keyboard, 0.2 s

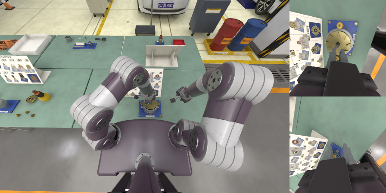R 259 633 335, 9 93 35, 60 24 -77, 35. L 43 713 339, 13 98 16, -12 17 -98, 15. Base. Head 0 62. Camera 913, 0 88 47, 100 0 0

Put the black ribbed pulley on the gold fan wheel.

R> a1 L> a49 f4 w16 i7 q9 l5 z40
